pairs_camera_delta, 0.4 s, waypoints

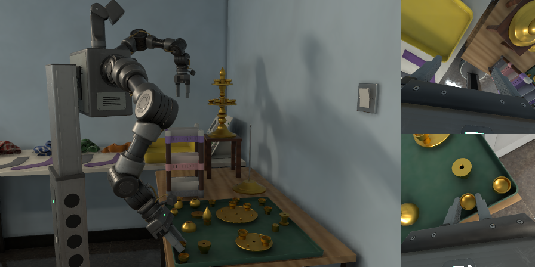R -62 349 1079, 64 77 6, -11 16 -98, 31. L -106 -223 2016, 0 99 16, 51 14 -85, 110. Base. Camera 545, 0 -99 -16

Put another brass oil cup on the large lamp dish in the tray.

R: position x=+16 y=-33 z=+13 rotation rx=-0.1 ry=+0.3 rz=-0.1 grip=-30 | L: position x=+0 y=+0 z=+0 | base forward=+0 left=+0 turn_left=+0.0
